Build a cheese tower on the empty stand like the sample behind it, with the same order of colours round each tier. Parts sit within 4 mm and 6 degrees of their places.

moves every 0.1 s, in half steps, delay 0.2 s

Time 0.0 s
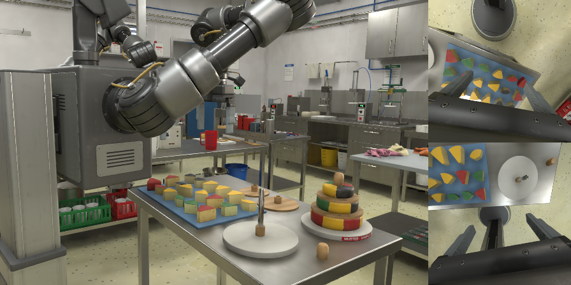C509 R501532497500600500568500427110e540454448 L447546558500600500431500573110e402443589

hold
B495500496
B483500486
B467501473
B453502462
R491494486 L493494486 B446502456
R492496488 B445502456
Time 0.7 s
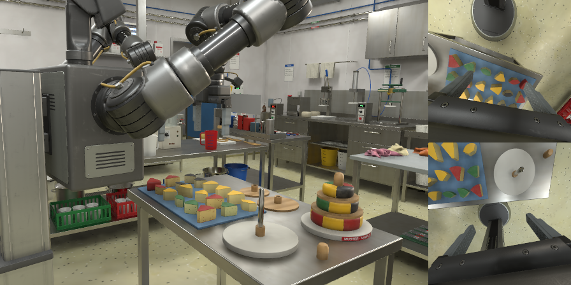C509 R497532488499600499565500424110e534454439 L446547552500600499435500576110e401443585

B451502460
B461501469
B477501483
R506502510 L504504509 B492500493
L505502507 B500500491
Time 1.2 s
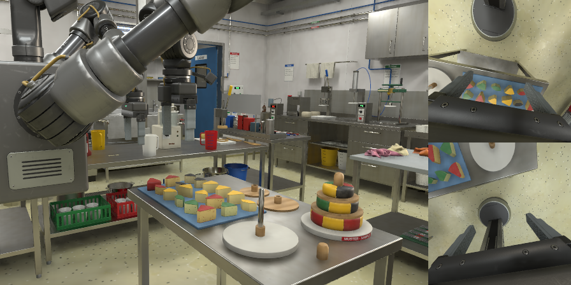C509 R478531457500600501554500416110e509454404 L436546528500600500446500584110e399443568

B502500481
B501500468
L499498494 B500500456
B499500447
R499500496 B500500438
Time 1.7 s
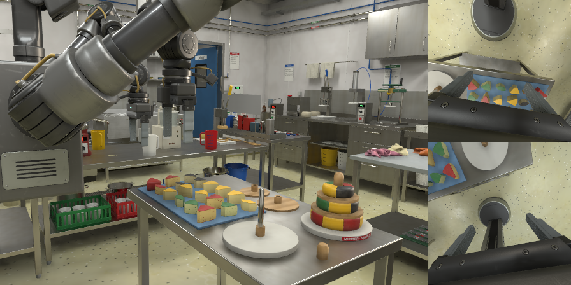C509 R479532452500600500548500412110e504454396 L442546525500600500452500588110e404443566

B500500433
R502500500 L502500500 B500500426
B500500422
B500500417
R497500495 B500500417
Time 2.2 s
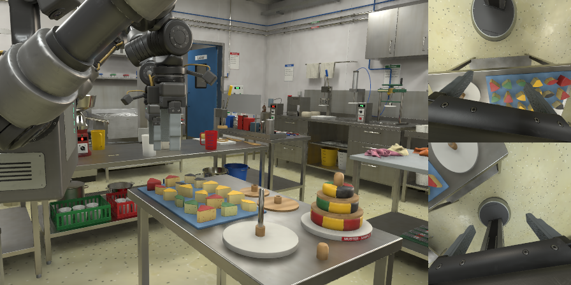C509 R477532429500600500525500403110e489454370 L458546508500600500474500597110e430443558

B500500417
B500500420
B500500423
B500500429
B500500435
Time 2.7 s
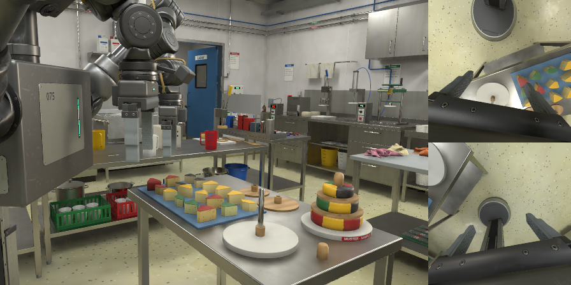C509 R467532401500600500496500400110e461454341 L472546483500600500504500600110e460443539

B500500442
R500500502 B500500452
B500500462
B500500473
R502498502 B500500484
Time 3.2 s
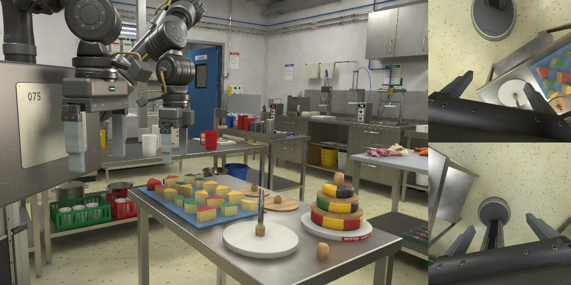C509 R455532384500600500475500403110e435454326 L477546463500600500525500597110e478443519

R503498503 L501500504
R502500502
hold
R500500502
hold
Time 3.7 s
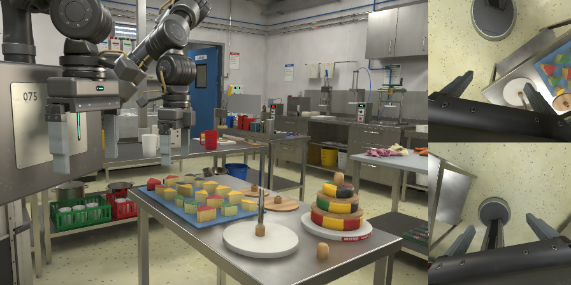C509 R452532382500600500471500404110e429454324 L478546460500600500529500596110e482443514

hold
R500496500 L500496500
R500486500e500486500 L500486500e500486500
R500468500e500468500 L500468500e500468500
R500452500e498454500 L500452500e500454500
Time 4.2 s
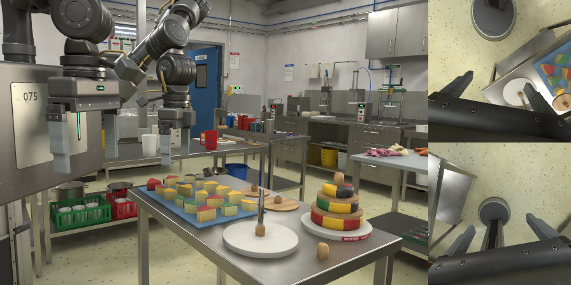C509 R452531382500600500471500404110e429454324 L478545460500600500529500596110e482443514

R498446500e498450500 L498446500e497450503
R498450500e500452500 L498450502e498452502
R500464500e504460499 L500464502e505458497
R500482500 L500482500
hold
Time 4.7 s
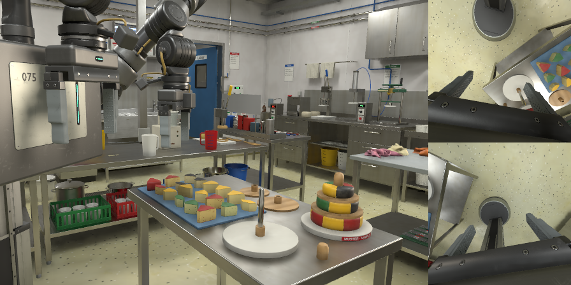C509 R452520382500600500471500404110e428444324 L478534460500600500529500596110e481433515

hold
L500498500
hold
hold
L503492505500498500500
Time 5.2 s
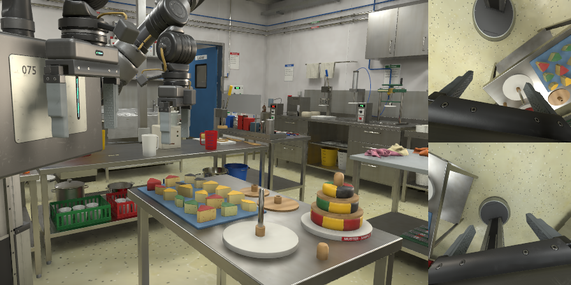C509 R452519382500600500471500404110e429441324 L478533460500600500529500596110e482430514

L508490510500492500500
L518504530500472500500
L529526553500450500500
L538546572500430500500e523534556
L543554575500418500500e533552564
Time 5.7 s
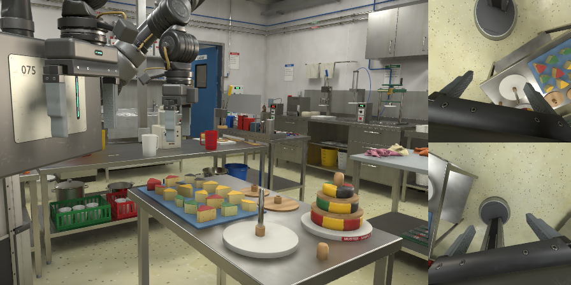C509 R452519382500600500471500404110e429441324 L480533463500600500517500598110e482430517

L541556574500410500500e539566568
L539554568500408500465e539580574
L535552565500406500500e528574571
L534550561500404500500e522578568
L532546560502404498500e515568563
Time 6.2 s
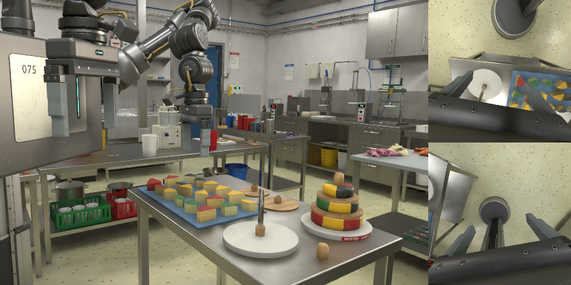C509 R452519382500600500471500404110e429441324 L490546481500600499448500586110e489444534

L530546560502404498500e511572564
L528544559500404500500e501568562
L524542558500404500500
L524542560500404500500
L522540558502404498500
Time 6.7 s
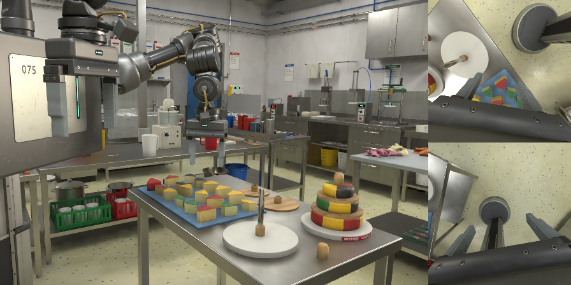C509 R452519382500600500471500404110e429441324 L497557496500600499402500521075e492462550

L522540560500402498500
L520538560500402500500e476534546
L520540561500404500500
L519538563500404500500
L517538565500404500500
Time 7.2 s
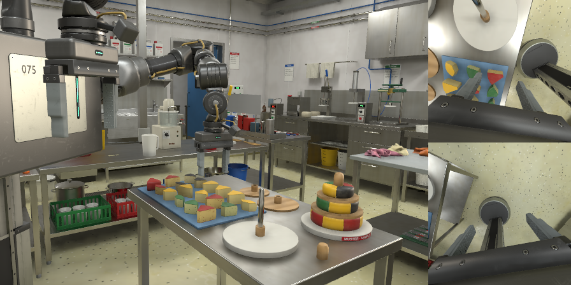C509 R452519382500600500471500404110e429441324 L502567510500600499418499443075e488473563

L516538567500402500500e467554548
L515540571502404500500e465550548
L514540577502404500500e462544543
L513542581502408498500
R500500500 L510542586500408498500
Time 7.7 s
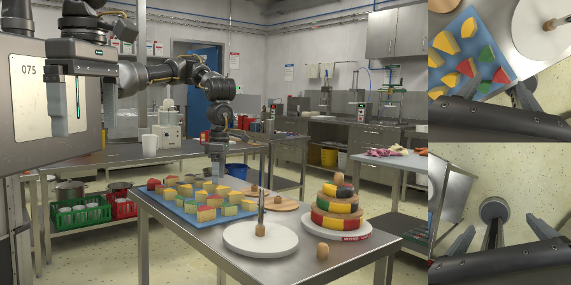C509 R452519382500600500471500404110e429441324 L506577527499600500486499401075e480484575

L508544594500418498500
L505546599500430500500
L503548589500458500500e456542533
L501550570
L501542541
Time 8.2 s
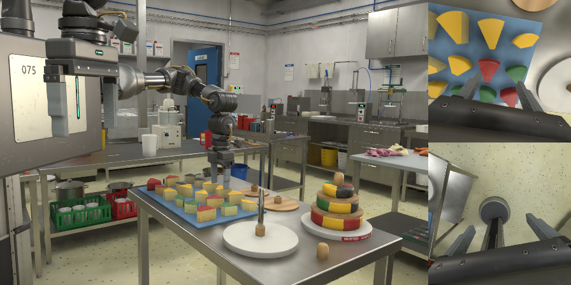C509 R452519382500600500471500404110e429441324 L508588549500600499552500415075e468493585

L501532516
L500516502
L500506498
hold
hold
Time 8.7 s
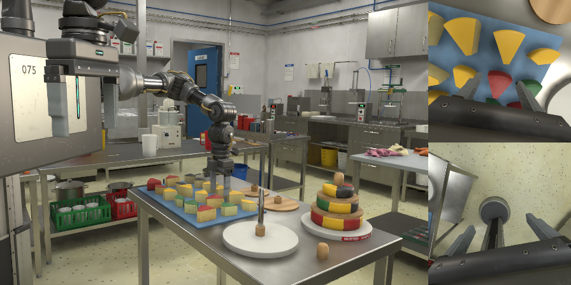C509 R452519382500600500471500404110e429441324 L508596557500600500555500416075e464498588

hold
hold
hold
L501498496
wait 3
L500524500500498500500
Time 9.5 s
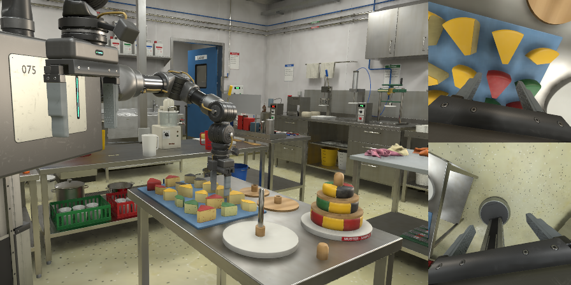C509 R452519382500600500471500404110e429441324 L508596556500600500554500416075e464498588

L500544500e514518491
L498554500e515522489
L500546500500500500480e510518492
L500528500
hold
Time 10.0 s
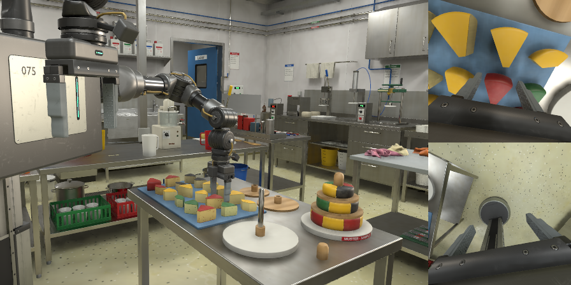C509 R452519382500600500471500404110e429441324 L508602556500600500555500417075e466501586

hold
hold
hold
L500496500
L500480498
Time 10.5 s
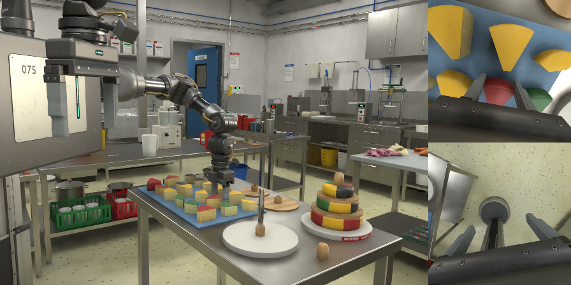C509 R452519382500600500471500404110e429441324 L508606556500600500555500417057e468502586

L503462495
L517434479
L533420460
L557426435
L575450416
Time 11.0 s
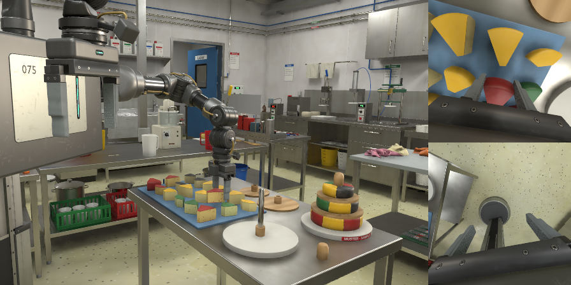C509 R452519382500600500471500404110e429441324 L510597554500600499555499417057e467500586

L586478404
L589496400e598484405
L589506399
L587508400
L585510400
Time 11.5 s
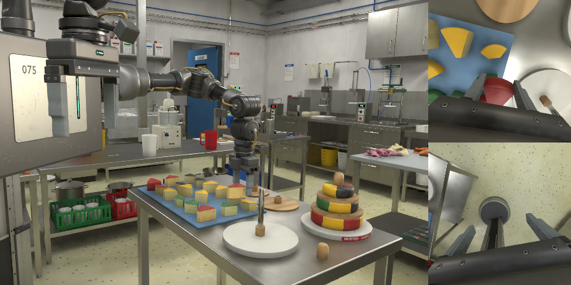C509 R453519382500600500471500404110e429441324 L529590533499600500555500417057e485496572

L583516399500498498500
L576526402
L565536406
L541546425500500500500
L518550447
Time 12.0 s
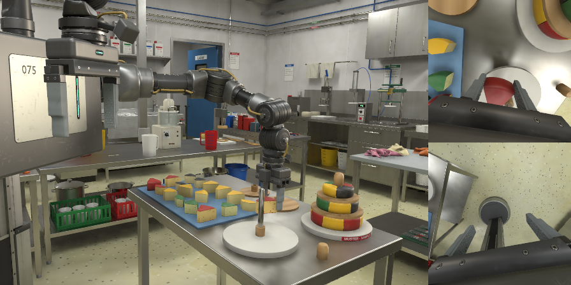C509 R452519382500600500471500404110e429441324 L549594509500600500556500417057e504498545

L500544471
L494530489
L492514498
L496504499
hold
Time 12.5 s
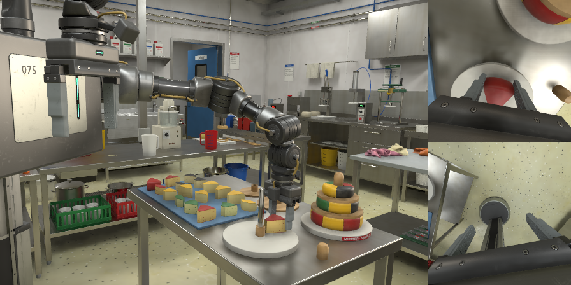C509 R452519382500600500471500404110e429441324 L553604499500600500556500417057e509506530

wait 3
L500500502
hold
hold
L498500500
L496500499500500500516
